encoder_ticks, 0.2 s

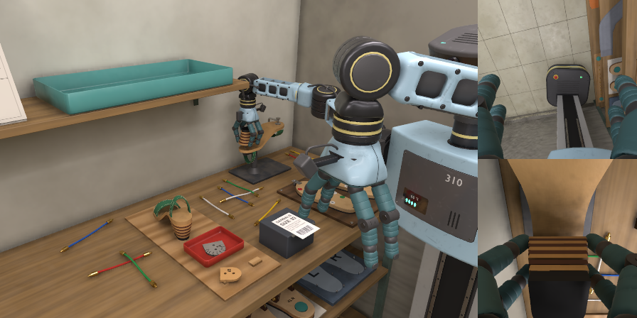R joints 64 113 -69 52 -80 94 18, 130 -774 154, 0 0 -100, -22 98 0, 53, tips 18 -34 131, 19 35 131, -19 33 131, -19 -32 131. L joints 142 10 -128 57 -35 102 -56, 503 108 375, 0 0 -100, 0 -100 0, 112, tips 19 66 131, 19 -66 131, -19 -66 131, -19 66 131. Torso joints 619. Base. Camera 859 436 675, -46 -80 -39, -87 50 0
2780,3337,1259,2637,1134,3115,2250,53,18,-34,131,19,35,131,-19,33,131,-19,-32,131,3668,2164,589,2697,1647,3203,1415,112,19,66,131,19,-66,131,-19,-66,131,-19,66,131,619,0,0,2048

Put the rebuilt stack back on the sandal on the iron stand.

2803,3338,1205,2651,1147,3083,2254,38,18,-24,129,19,19,128,-19,18,128,-19,-18,128,3668,2165,589,2699,1646,3202,1415,112,19,66,131,19,-66,131,-19,-66,131,-19,66,131,619,0,0,2048
